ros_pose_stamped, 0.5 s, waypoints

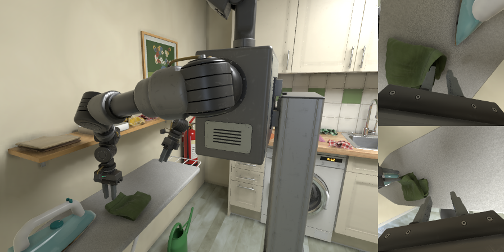R 482 -197 1032, 29 37 -88, 11 -93 -35, 45. L 586 82 947, 1 1 -100, 99 15 1, 28. Base. Camera -75 643 1451, 42 -88 -23, -90 -43 -1
right_pose: {position: {x: 0.4825, y: -0.1975, z: 1.0318}, orientation: {x: -0.970, y: -0.026, z: -0.155, w: 0.186}}
right_gripper: {position: 0.0455}
left_pose: {position: {x: 0.5864, y: 0.0819, z: 0.9467}, orientation: {x: 0.650, y: 0.760, z: 0.007, w: 0.003}}
left_gripper: {position: 0.0280}
base: {forward: 0.0000, left: 0.0000, turn_left: 0.000}

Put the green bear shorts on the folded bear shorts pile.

right_pose: {position: {x: 0.4824, y: -0.1978, z: 1.0318}, orientation: {x: -0.970, y: -0.026, z: -0.155, w: 0.186}}
left_pose: {position: {x: 0.5786, y: 0.0766, z: 0.9957}, orientation: {x: 0.659, y: 0.750, z: 0.047, w: 0.041}}
left_gripper: {position: 0.0427}
base: {forward: 0.0001, left: 0.0000, turn_left: 0.000}
